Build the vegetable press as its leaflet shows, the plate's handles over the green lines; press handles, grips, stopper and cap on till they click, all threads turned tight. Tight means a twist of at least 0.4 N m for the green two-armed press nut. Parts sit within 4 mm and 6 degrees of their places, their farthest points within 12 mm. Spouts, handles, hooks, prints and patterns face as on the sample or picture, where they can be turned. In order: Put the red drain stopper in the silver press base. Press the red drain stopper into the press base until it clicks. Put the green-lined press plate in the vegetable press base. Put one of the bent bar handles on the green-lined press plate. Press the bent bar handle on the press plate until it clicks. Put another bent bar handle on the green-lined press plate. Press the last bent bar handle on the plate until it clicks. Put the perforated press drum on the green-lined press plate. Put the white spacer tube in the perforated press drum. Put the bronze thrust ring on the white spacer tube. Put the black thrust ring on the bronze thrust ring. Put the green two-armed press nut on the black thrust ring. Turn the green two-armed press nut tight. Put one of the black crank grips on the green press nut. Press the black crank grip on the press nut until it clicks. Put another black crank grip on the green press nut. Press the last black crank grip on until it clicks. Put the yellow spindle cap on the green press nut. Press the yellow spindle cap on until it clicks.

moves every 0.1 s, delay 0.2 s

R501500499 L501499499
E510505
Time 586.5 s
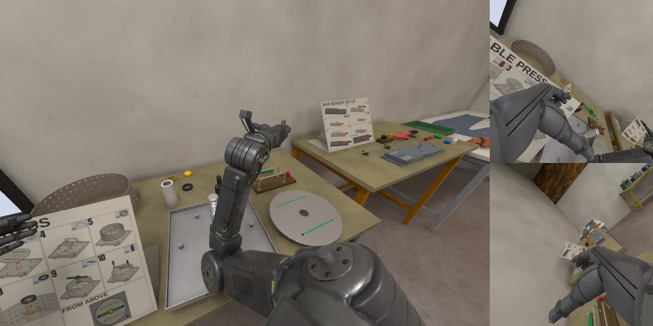C531 R518541372486503599599500514081t513490603i518589604m503590605r489590602l476588586e488610301 L413554284582511557557466425080t513510603i518411604m503411605r489410602l476412586e392587181 E453532

E534516
E568532
E598547
E616556
E617557
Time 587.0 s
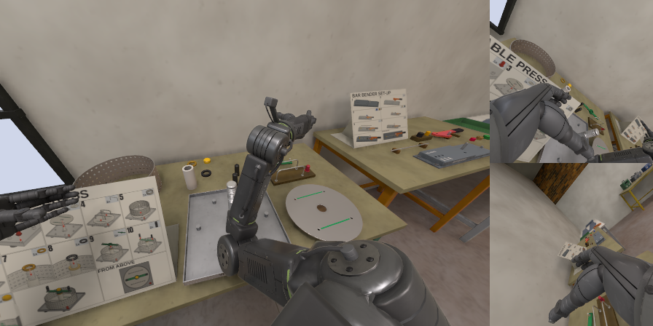C536 R542539368503503600600499497081t513490603i518589604m503590605r489590602l476588586e501609303 L424552299590511542543466416080t513510603i518411604m503411605r489410602l476412586e386585200 E462536

E600548
E568532
R501499499 L501500499
hold
hold
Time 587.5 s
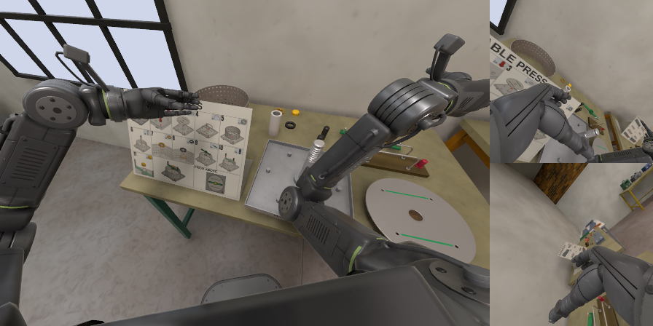C551 R608533331553503585585499447081t513490603i518589604m503590605r489590602l476588586e539603296 L471546330599511491495466406080t513510603i518411604m503411605r489410602l476412586e389579265 E493551

hold
L501499499
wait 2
R501498499 L501498499
R501494499e500495500 L501494499e501495501
R501488499e500489499 L500488499e500488500
R501481498e500482499 L500481498e500481500
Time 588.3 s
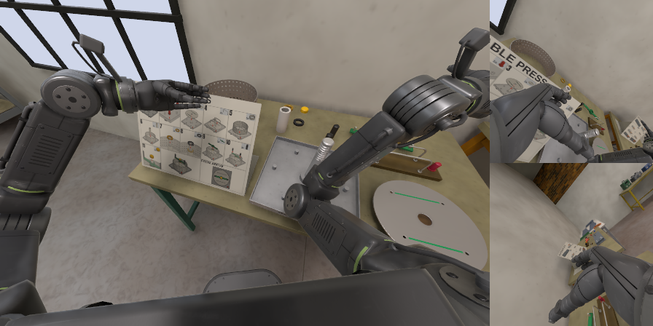C551 R611533328555503583583499445081t513490603i518589604m503590605r489590602l476588586e541602295 L474546331599511488492466406080t513510603i518411604m503411605r489410602l476412586e390579268 E494552

R501475498e500476500 L500475498e501476501
R501470498e500471503 L501469498e501472502
R500468499e500469504 L501467499e501471504
R500470499e500470503 L501469499e501472503
R500473499e500474500 L501472499e501474501
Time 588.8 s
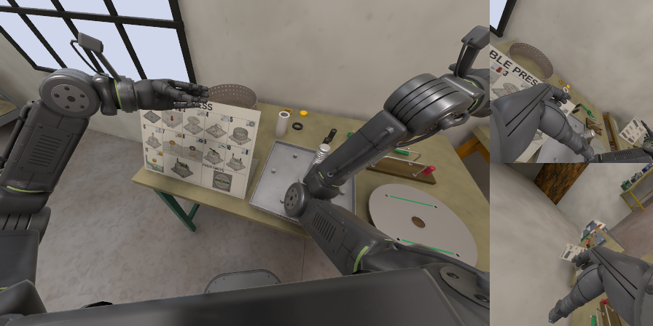C551 R611532327555503583583499445081t513490603i518589604m503590605r489590602l476588586e542602296 L474545331599511488492466406080t513510603i518411604m503411605r489410602l476412586e390578269 E494552

R501474499e500474499 L500473499e501474500
R501473499e500474499 L500473499e501474500
R501472499e500473500 L501472499e501473501
R501473499e500473499 L501473499e501473501
R501473498e499473499 L501472499e501473501
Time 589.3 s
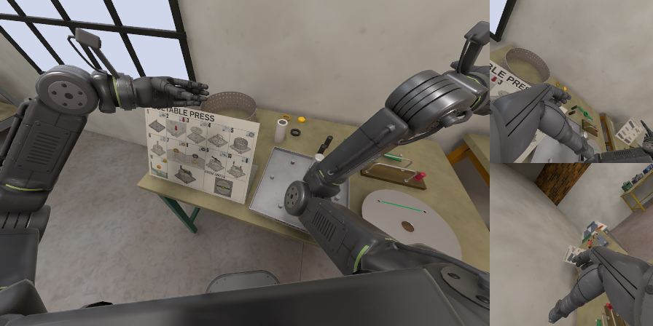C551 R611531328555503583583499445081t513490603i518589604m503590605r489590602l476588586e542601296 L474544331599511488492466406080t513510603i518411604m503411605r489410602l476412586e390578269 E494552

R501472498e499473500 L501472498e501473501
R500473498e499473500 L501472498e500473500
R500473499e500473500 L500472498e500473501
R500473499e500474500 L500473499e501474501
R501473499e500474500 L500473499e501474501
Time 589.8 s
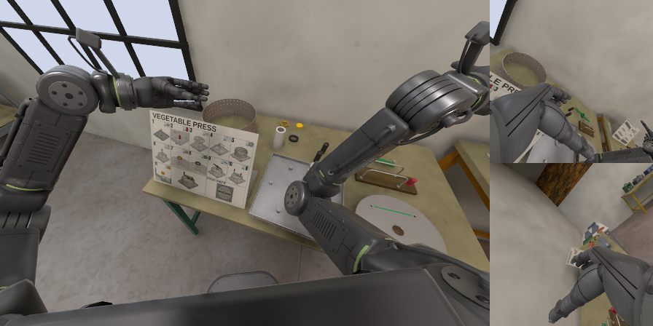C551 R611531327555503583583499445081t513490603i518589604m503590605r489590602l476588586e542601296 L474544331599511488492466406080t513510603i518411604m503411605r489410602l476412586e390578269 E494552

R501473499e500474499 L501474499e501474501
R501473498e500474499 L501473499e501474500
R501473498e500473499 L501473498e501473500
R501472498e500473499 L501472498e501473501
R501473499e499473499 L501473498e500473500
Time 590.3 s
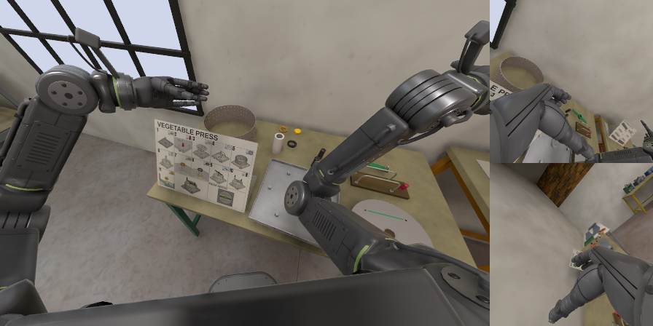C551 R611531328555503583583499445081t513490603i518589604m503590605r489590602l476588586e542601296 L474544331599511488492466406080t513510603i518411604m503411605r489410602l476412586e390578269 E494552

R501476499e499476497 L501476499e500474499
R500482499e499481495 L501481499e500478498
R500488499e499488495 L500487499e500486499
hold
hold
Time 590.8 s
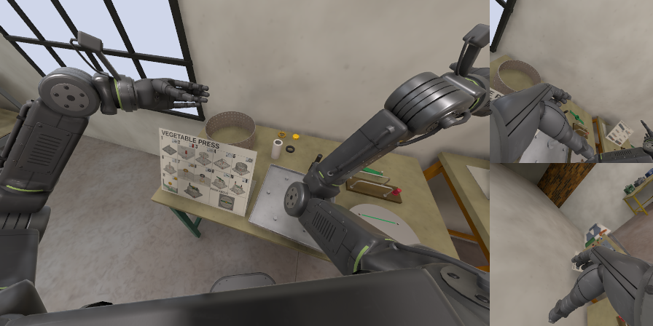C551 R611532328555503583583499445081t513490603i518589604m503590605r489590602l476588586e542602295 L474545331599511488492466406080t513510603i518411604m503411605r489410602l476412586e390578269 E494552

hold
hold
B501498499
B503490496
B507478491
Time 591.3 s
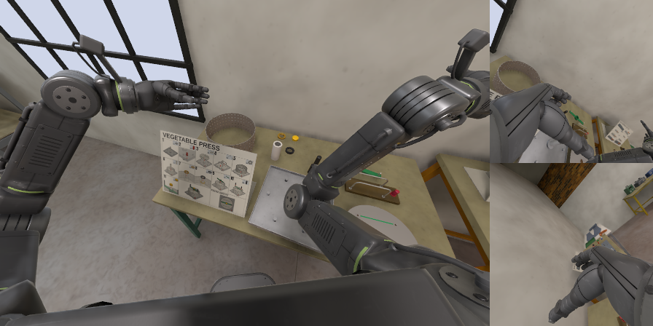C551 R611533328555503583583499445081t513490603i518589604m503590605r489590602l476588586e541603295 L474546331599511488492466406080t513510603i518411604m503411605r489410602l476412586e390579268 E494552

B511466486
B514457481
B516449478
B518443476
B519439475
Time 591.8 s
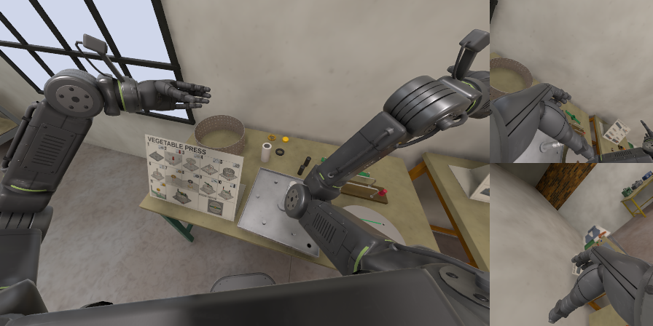C551 R612533328555503583583499445081t513490603i518589604m503590605r489590602l476588586e544603296 L475546332599511488492466406080t513510603i518411604m503411605r489410602l476412586e392579270 E494552

R499498496 B518439474
B518442475
B517447477
B515453480
B511462484
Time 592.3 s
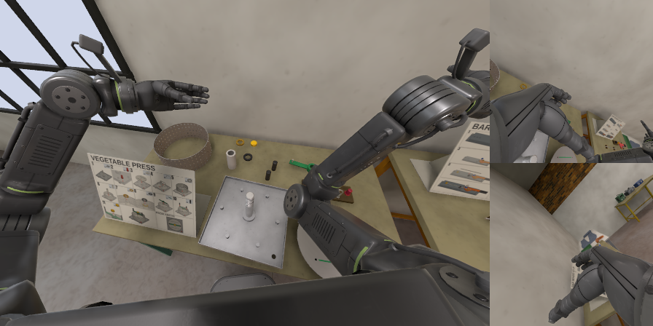C551 R611533327555503583583499445081t513490603i518589604m503590605r489590602l476588586e541603294 L474546331599511488492466406080t513510603i518411604m503411605r489410602l476412586e389579268 E494552

B508473488
B505485493
hold
hold
hold
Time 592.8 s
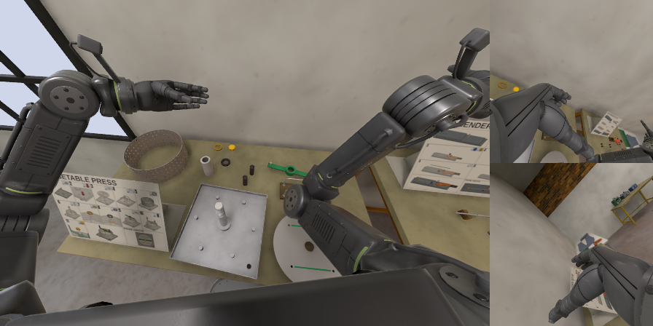C551 R610533327555504583583500445081t513490603i518589604m503590605r489590602l476588586e539602294 L474546331599512488492466406080t513510603i518411604m503411605r489410602l476412586e387579267 E494552

hold
hold
hold
hold
hold
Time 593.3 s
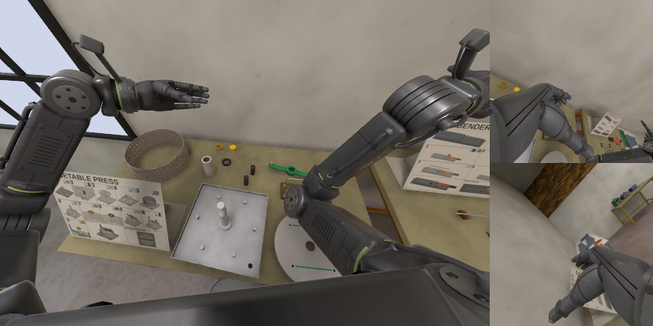C551 R611533328555503583583499445081t513490603i518589604m503590605r489590602l476588586e542603295 L474546331599511488492466406080t513510603i518411604m503411605r489410602l476412586e390579268 E494552

hold
hold
Rr500495501l500499500
Ri501500500m501500500r500472498l501485506
Ri502500500m502500500r501448478l504459500
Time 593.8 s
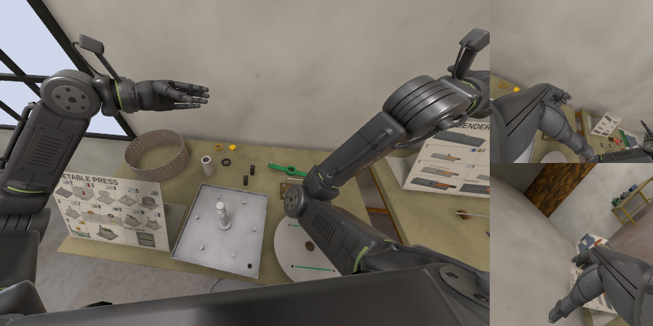C551 R611533327555503583583499445081t513490603i518589604m503590605r489590602l476588586e542603295 L474546331599511488492466406080t513510603i518411604m503411605r489410602l476412586e390579268 E494552

Rr502453460l506448479
Rr501475458l504463462
Rr500493477l501486466
Rr500499493l500499482
Rr500500498
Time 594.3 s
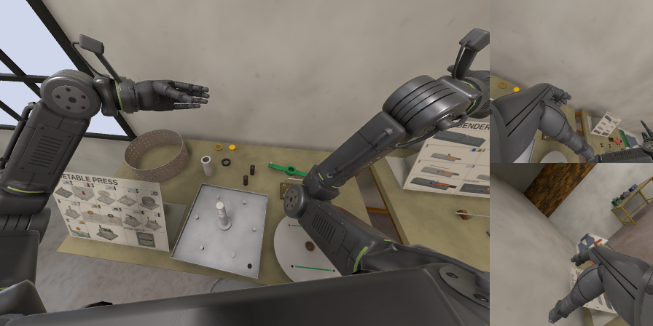C551 R611533328555503583583499445081t513490603i520589604m505590605r491535573l482538577e541603295 L474546331599511488492466406080t513510603i518411604m503411605r489410602l476412586e390579268 E494552

R502505503499497499500t500505501i500492501m500495500r501501496l501500497e508507495 L496502500501500502500
R504514511496491497500t500510501i500487501m500489500e522518485 L485508503502500505500
R506525519492486495500t500511501i500486501m500488500e528526475 L472515506504500508500
R507533522490482494500t500513500i500489500m500488500e528530468 L460522510506500512500
R508538521489480493500t500512500i500489500m500488500 L452527512508500514500
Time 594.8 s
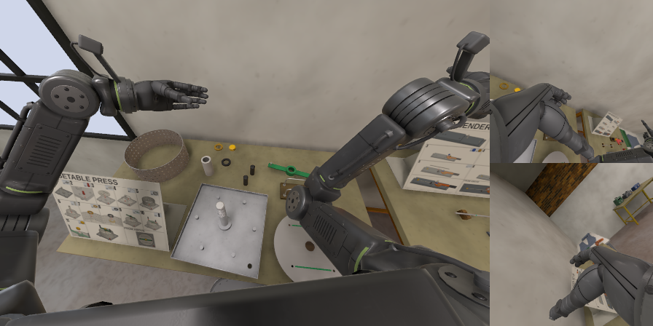C551 R611534329553504585585498447076t513494604i520581605m505585605r492534556l482533550e544605293 L473546332598513488493467406080t513510603i518411604m503411605r489410602l476412586e389579267 E494552

R508541517489479493500t500512500i500490500m500488500 L446530513509500516500
R507542513489479493500t500507500i500498500e532528452 L444531513509501517500
R506543508489479493500t500512499i500496499m500496499e537526446 L444530513509501517500
R504543503489478493500t500499500i500498500m500499500 L445531513508500517500
R502542499489478493500t500503500i500496500m500497500 L446531513508500517500
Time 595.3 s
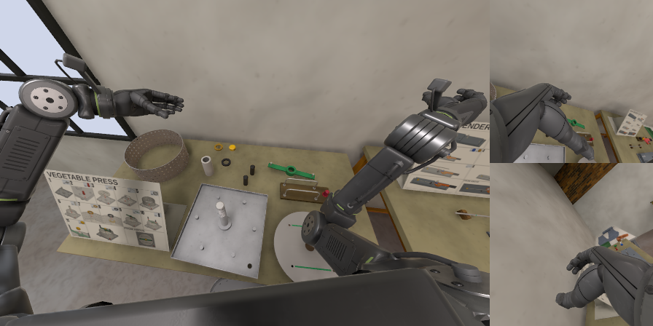C551 R613548338532512594594484470043t513511605i520565606m505567605r492534555l482533550e556617278 L455557336595530490498475403080t513510603i518411604m503411605r489410602l476412586e384578259 E494552

R499540495489478493500t501513498i500493499m500492499r500500499 L445531513509500517500
R495538493489479493500t500501500i500498500m500499500r499500500 L445531514509500517500
R492536491489479493500t500507499i500496499m500496499 L445531514509500517500
R490534491489479492500t499495501i500502501m500502501r500500501 L445531514508500517500
R490533493489479493500e535491445 L449529512508500516500
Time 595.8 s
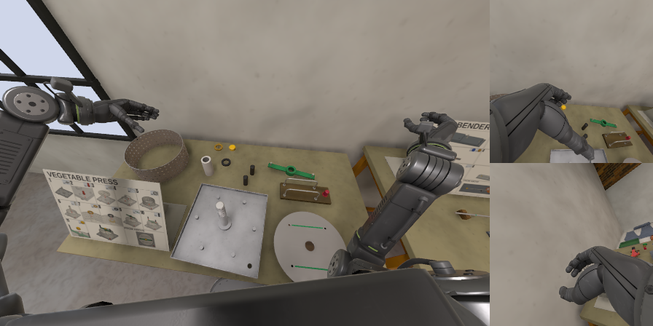C551 R613566339504525597596472503026t513521604i520560605m505560605r492534555l482533550e569624254 L432570342585553494502486401080t513510603i518411604m503411605r489410602l476412586e381577254 E494552

R494535498489479493500e538486451 L455526511507500514500
R497536502489479493500i500501500 L467519508506500511500
R500537505489479493500 L481511504
R500538507489479493500
R500538507489479493500 L498501500
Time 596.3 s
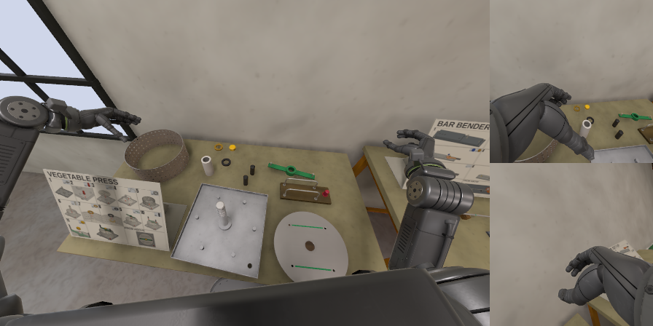C551 R608582338478542588585464539031t512518605i520561606m505562605r492534556l482533550e584621233 L409584348570571501503499400080t513510603i518411604m503411605r489410602l476412586e381577254 E494552

R500538507489479493500
R500537508489479493500
R500538508488479493500
R499538508488479493500
R499538508489479492500
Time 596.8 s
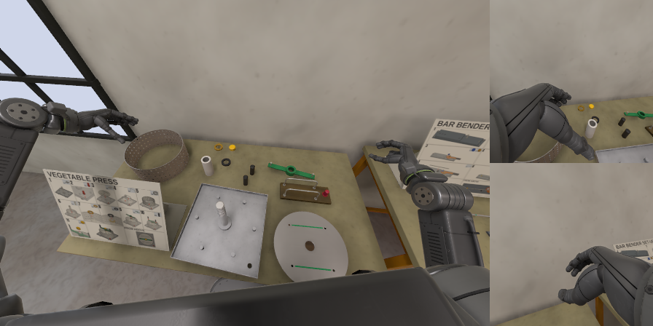C551 R607599341459558570565464567032t512518605i520562606m505562605r492534556l482533550e601608224 L406585349568573502503500400080t513510603i518411604m503411605r489410602l476412586e381577254 E494552

R499537508489479493500
R500537508489480493500
R500537508489480493500
R499537507489479492500
R498537507489479492500
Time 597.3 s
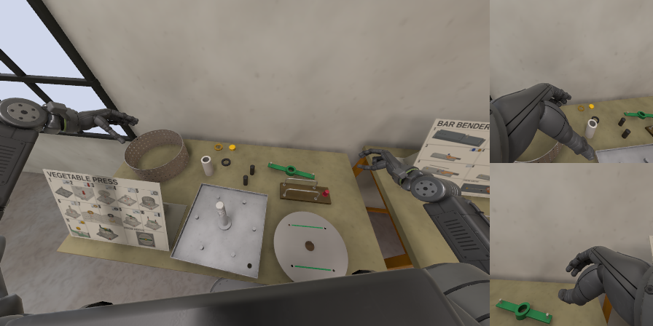C551 R606614344449571548540470587032t512518605i520562606m505562605r492534556l482533550e618591229 L406585349568573502503500400080t513510603i518411604m503411605r489410602l476412586e381577254 E494552

R498539506490480493500
R499543506491482493500
R499550505492483494500
R499558504492484494500
R498564503492484494500
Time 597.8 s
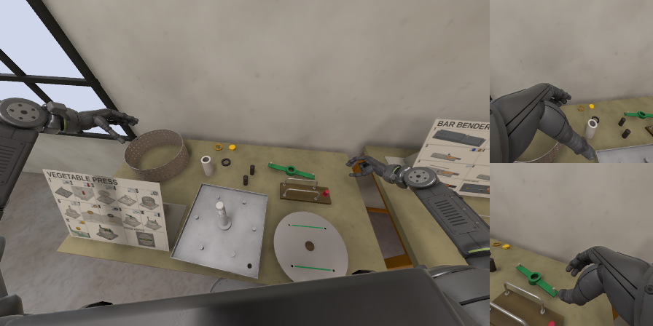C551 R605633346447583518508483598032t512518605i520562606m505562605r492534556l482533550e619590242 L406585349568573502503500400080t513510603i518411604m503411605r489410602l476412586e381577253 E494552

R498568502492485494500
R498565501493486494500
R498556501494488495500
R498541500495490496500
R498524499
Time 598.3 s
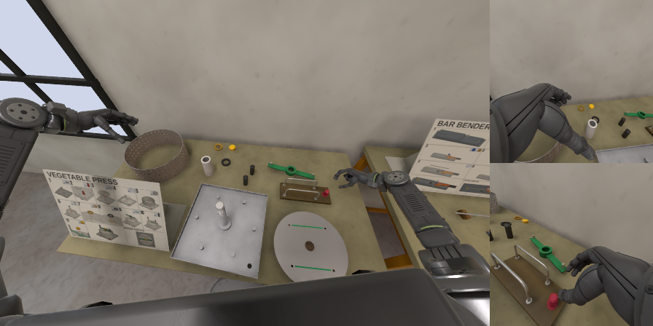C551 R605656347451587499487494599032t512518605i520562606m505562605r492534556l482533550e609600259 L406585349568573502503500400080t513510603i518411604m503411605r489410602l476412586e381577253 E494552

hold
hold
hold
hold
hold
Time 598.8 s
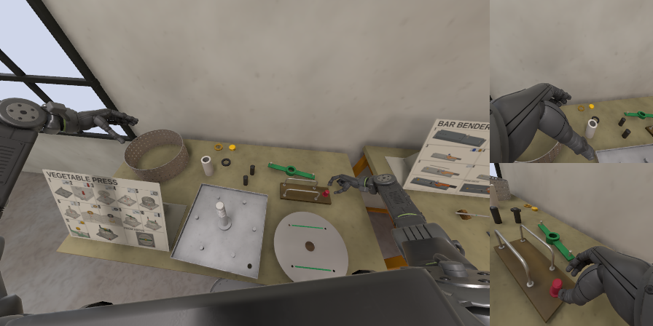C551 R605670347456589489476500597032t512518605i520562606m505562605r492534556l482533550e603601269 L406585349568573502503500400080t513510603i518411604m503411605r489410602l476412586e381577253 E494552

hold
hold
R500498498
hold
hold
hold
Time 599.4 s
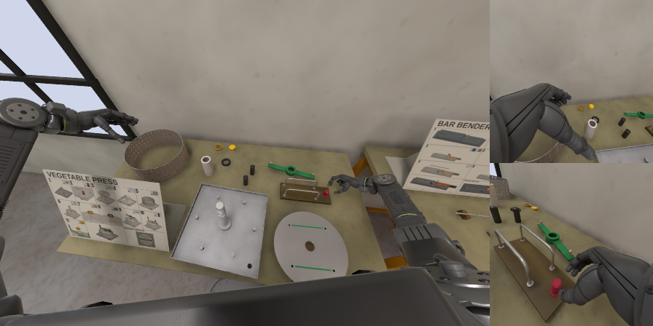C551 R605670347456589489477500597032t512518605i520562606m505562605r492534556l482533550e603601269 L406585349568573502503500400080t513510603i518411604m503411605r489410602l476412586e381577253 E494552

R495504498
R490510497
R488514497
R490515497t500504500i500496500m500497500
R492515497t500506500i500494500m500495500
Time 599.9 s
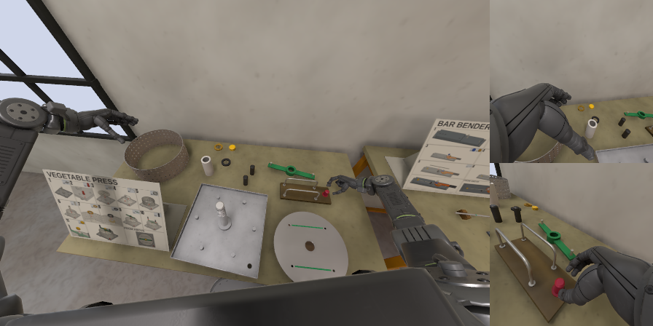C551 R603672346456589489477500597032t512518605i520562606m505562605r492534556l482533550e602602268 L406585349568573502503500400080t513510603i518411604m503411605r489410602l476412586e381577253 E494552

R495514498i500494500m500494500
R497509498t500505500i500494500m500494500
R498505499t500504500i500494500m500494500
R499501499500500499500t500504500i500494500m500494500
R500500499t500501500i500497500m500499500
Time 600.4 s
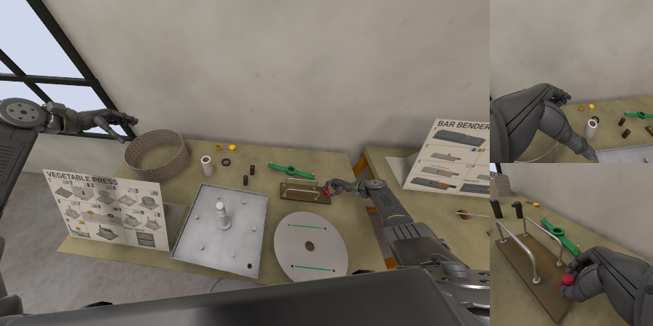C551 R601677346456589489477500597018t512524605i520554606m505555606r492534556l482533550e599604270 L406585349568573502503500400080t513510603i518411604m503411605r489410602l476412586e381577253 E494552

Rt501507498i500497499m500498499r500500499
Rt501513496i499495498m500496497r500500497l500500498
Rt502517494i499493497m500493496l501500498
Rt501515495
R500495499t501515495i498492497m500492497r500500498l501500498
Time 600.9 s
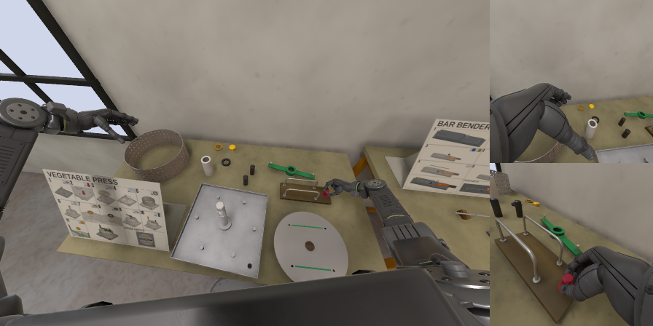C551 R601678346456589489477500597014t513526604i520552606m505553605r492534554l482533549e599604270 L406585349568573502503500400080t513510603i518411604m503411605r489410602l476412586e381577253 E494552

R500488499r500500498
R500476498500499500500r500500498l500500498
R500464498500498500500
R498452497500496500500t502515495m499492497r500500498l500500498e526484478
R494443495500495501500e530478477
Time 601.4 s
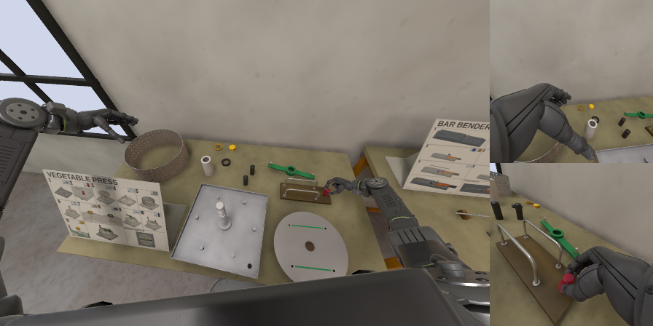C551 R601673346457589489476500597013t512526604i520552605m506553605r492534551l483533546e601604268 L406585349568573502503500400080t513510603i518411604m503411605r489410602l476412586e381577253 E494552

R484445487500492501500e529477474
R470455477500489501500r500501498l500501499
R458471467500486501500
R451487461500484501500
R447498457500484501500
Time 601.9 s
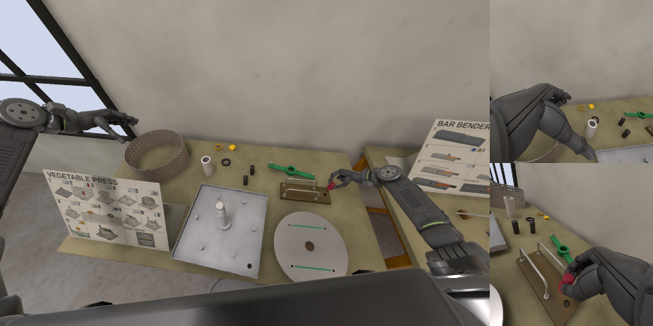C551 R595653341458590485467500594013t513526604i520552605m505553605r492534549l482533544e612596257 L406585349568573502503500400080t513510603i518411604m503411605r489410602l476412586e381577253 E494552

R446504457500484501500r499501499l500501499
R446507456500484501500
R446508457500484501500
R446508457500485501500
R445508457499485501500
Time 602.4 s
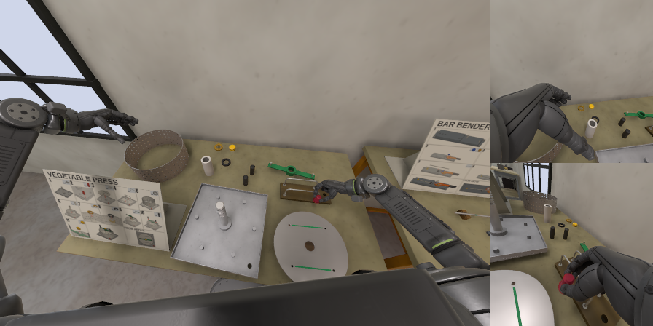C551 R576653326462590477448500586013t513526604i520552605m505552605r491535547l482534543e616594246 L406585349568573502503500400080t513510603i518411604m503411605r489410602l476412586e381577253 E494552

R445508457499485501500
R445508456500485501500
R446508457500485501500
R446507457500485501500
R446507457500485501500
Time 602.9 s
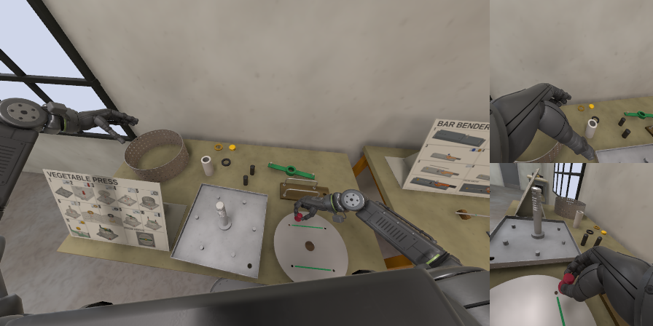C551 R552657306469590468430500571013t513526604i520552605m505552605r491535547l482535543e615597241 L406585349568573502503500400080t513510603i518411604m503411605r489410602l476412586e381577253 E494552

R446507457500485501500
R446507457500485501500
R446507457500485500500
R447508458500484500500
R447508458500484500500
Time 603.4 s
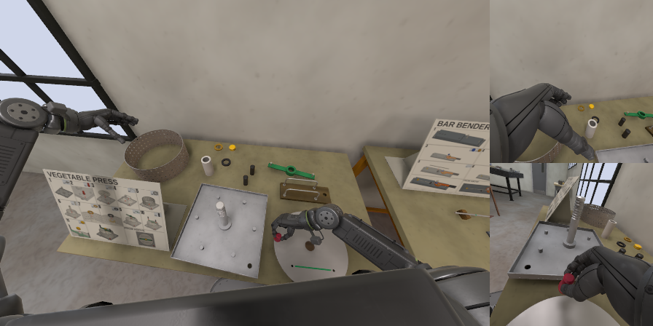C551 R530660288476589462416500554013t513526604i520552605m505552605r491535547l482535543e609603239 L406585349568573502503500400080t513510603i518411604m503411605r489410602l476412586e381577253 E494552

R450510461500484501500
R455512464500487501500
R466517472500490500500
R479523482500494500500
R490522490
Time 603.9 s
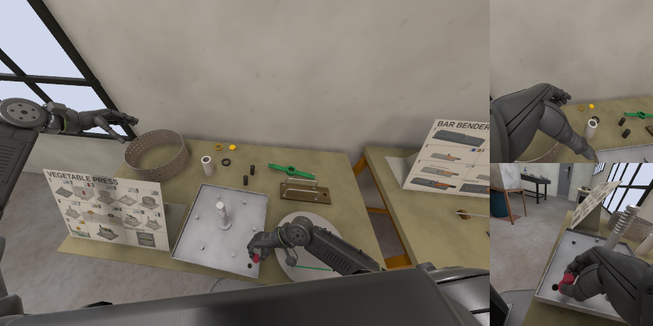C551 R510665272484589458407500536013t513526604i520552605m505552605r491535547l482535543e598613239 L406586349568573502503500400080t513510603i518411604m503411605r489410602l476412586e381577254 E494552

R496515496
hold
hold
hold
hold
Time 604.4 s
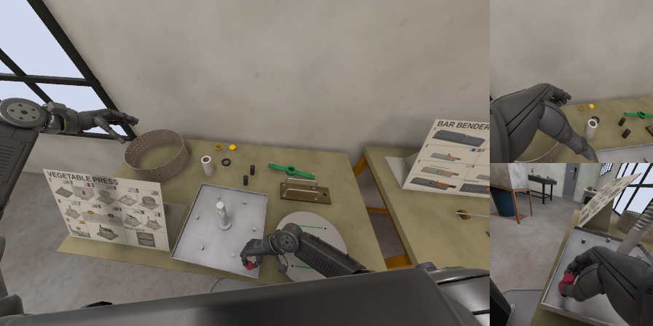C551 R506671268486589457405500532013t513526604i520552605m505552605r491535547l482535543e592617238 L406585349568573502503500400080t513510603i518411604m503411605r489410602l476412586e381577254 E494552

Rt501515495r500501499l500501500
hold
hold
hold
hold
R502500500
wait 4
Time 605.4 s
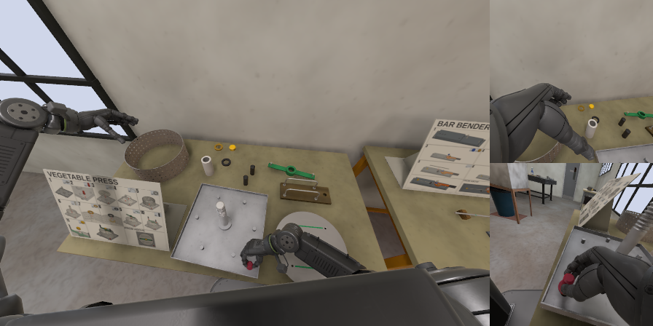C551 R506671269486589457405500532013t512526604i520552605m505553605r491536547l482535543e593617238 L406585349568573502503500400080t513510603i518411604m503411605r489410602l476412586e381577254 E494552

R501503499503500500500
R502506498505500500500
R502510498
R501511498503500500500t500511497i499494498m500494498
R501509499t500504499i500498499m500498499
R500505500t500499500i500501500m500501500
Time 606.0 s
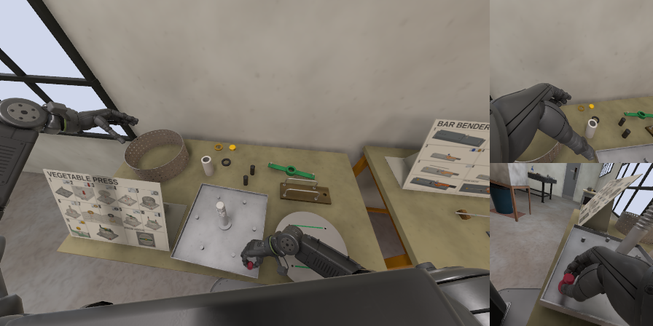C551 R506674269486591461405499532013t512526604i520552605m505553605r491536547l482535543e593616238 L406585349568573502503500400080t513510603i518411604m503411605r489410602l476412586e381577254 E494552

Rm500501500
Rt500498500i500502500m500502500
Rt500498500i500503500m500502500
Rt500495500i500507500m500506500r500499501l500499501
Rm500504500l501498502
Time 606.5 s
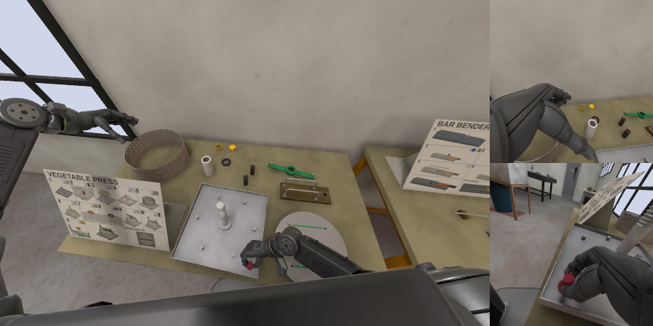C551 R506675269486591462405499532018t512524604i520554605m505555605r491536547l482535543e592617237 L406586349568573502503500400080t513510603i518411604m503411605r489410602l476412586e381577254 E494552

Rt501497500i500503500m500503500r500498505l501497504
Ri500501500r500499503l501499505
Rr500499506l500500503
Rl500500502
Rr500500504
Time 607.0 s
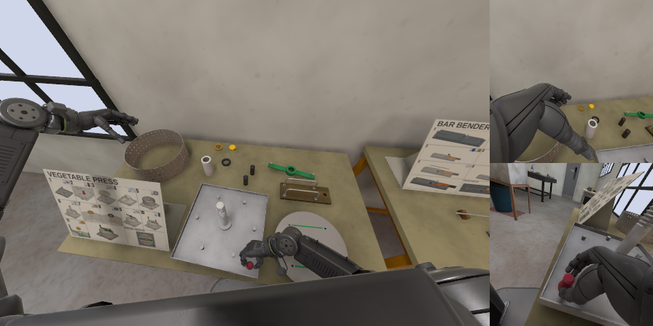C551 R506675269486591462405499532027t513520604i520560605m505559605r492534551l482533547e592617237 L406586349568573502503500400080t513510603i518411604m503411605r489410602l476412586e381577254 E494552

Rl500500501
Rr500500501l500500501
Rl500500501
Rl501500501
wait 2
R500493499
R500487499
R500484497505500498500
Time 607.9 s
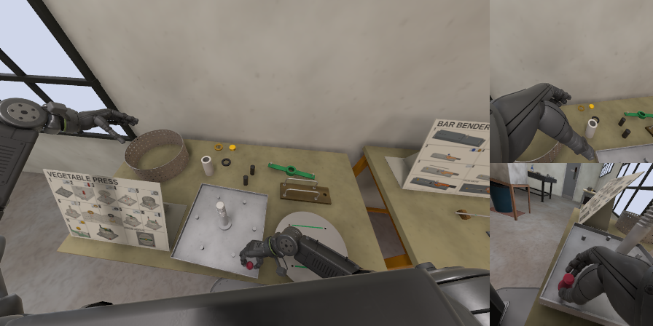C551 R506675269486591462405499532028t513519604i520560605m505560605r492534556l482533550e592617237 L406585349568573502503500400080t513510603i518411604m503411605r489410602l476412586e381577254 E494552

R499485496509500496500t500503500i500497500m500497500
R499488496512500495500t500505500i500495500m500495500
R498491496512500495500i500495500m500495500
R499494497509500496500t500504500i500495500m500495500
R499498498t500504500i500495500m500495500
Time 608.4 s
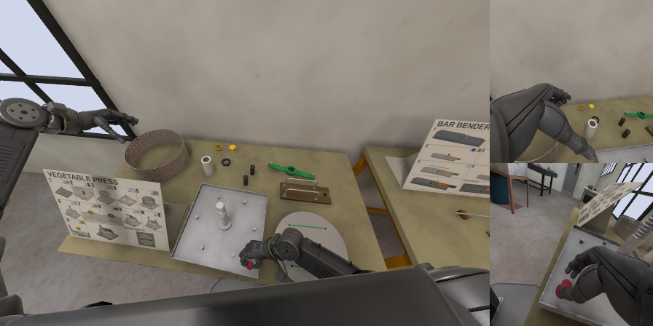C551 R505670268490595471405500532021t513523604i520556605m505556605r492534556l482533550e593616235 L406585349568573502503500400080t513510603i518411604m503411605r489410602l476412586e381577254 E494552

Rt500504500i500494500m500495500
R501501499t500504500i500494500m500495500
R501501499t500504500i500494500m500495500
R501502499t500504500i500494500m500495500
Rt500505500i500494500m500494500
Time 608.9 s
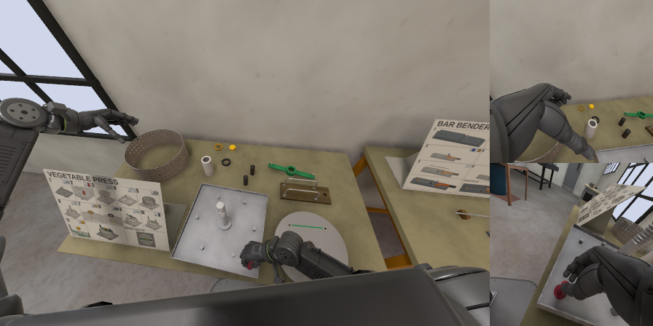C551 R505669268492597476405500532008t513528605i520548606m505549606r492534556l482533550e593616233 L406586349568573502503500400080t513510603i518411604m503411605r489410602l476412586e381577254 E494552

R501502499t500505500
R501504499t500505500
R501507499t500502499i499498499m500498499
R501510499t500508497i499497498m500496498r500500499e496502497
R502512499t500505498i500499499m500499499r500500498l500500499
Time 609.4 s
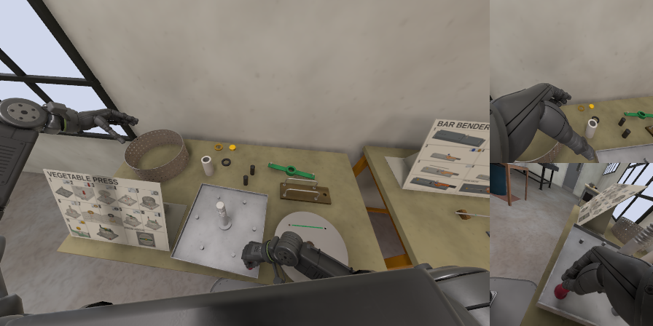C551 R505670268492597476405500532000t513533605i520542605m505542605r492534556l482533550e593616233 L406586349568573502503500400080t513510603i518411604m503411605r489410602l476412586e381577254 E494552

R503513499500500500500i500499500r500500497l500500498
R503515499t501512496i499497499m499497500
R503516499t502518493i498494497m499494498r500500498l500500498
Rt502519493i498493497m499493498r500500498l501500498
Rr500500498
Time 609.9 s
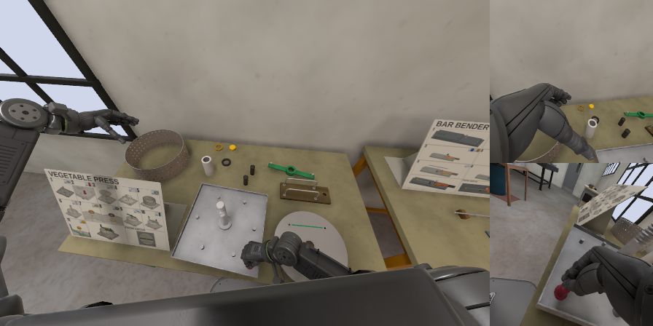C551 R505671269491597477405499532000t513534604i520540605m505540603r492534553l482533548e592617234 L406586349568573502503500400080t513510603i518411604m503411605r489410602l476412586e381577255 E494552

Rt501516493r500500498l501501498
Rr500500498l500500498
Rt500513494i496490496r500500498l500500498
R498510499r500501498l500500498
R499502499l500501499
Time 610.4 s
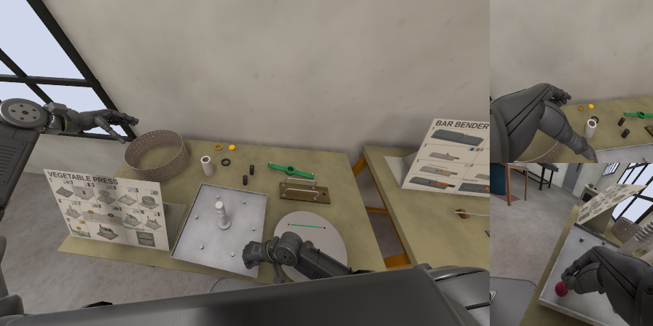C551 R505672269492597477405499532000t515540603i521543606m504535602r492534550l483534545e591617234 L406585349568573502503500400080t513510603i518411604m503411605r489410602l476412586e380577255 E494552

R500494499r500501499
R501485500r500501499
R501473500t501509496i498492496m501501500r500501498l500501499
R502463499t499499500i499497499m501505503
R502460498t499498500i499498499r499501500l500501500
